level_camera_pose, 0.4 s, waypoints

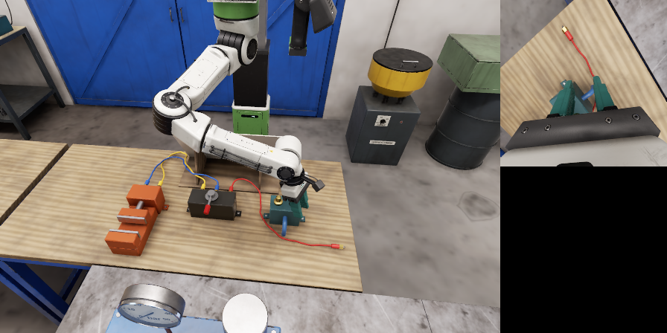R 159 744 592, 25 96 -15, -53 1 -85, 36. Base. Camera 900, 0 68 73, 100 1 0
R540686398525596485447501415036 B500500500

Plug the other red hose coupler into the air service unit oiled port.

R568705388553584492486500401036
